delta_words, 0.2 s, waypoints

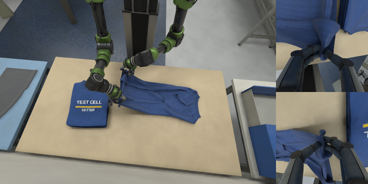R -114 793 274, 16 98 -10, -98 17 12, 2, tips 0 -9 143, 12 10 145, -12 11 145. L -78 796 493, -29 96 4, -95 -29 12, 1, tips 0 8 143, 12 -10 145, -12 -10 145. Base. Camera 942, 1 92 39, 100 -1 0

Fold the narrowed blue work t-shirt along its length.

R left 2 up 33 near 3 tipnear 2 tipright 3 close 2t500513494i500489496m500488495 L left 2 up 33 away 3 tipaway 1 tipleft 4 close 1t500487494i500510496m500511496
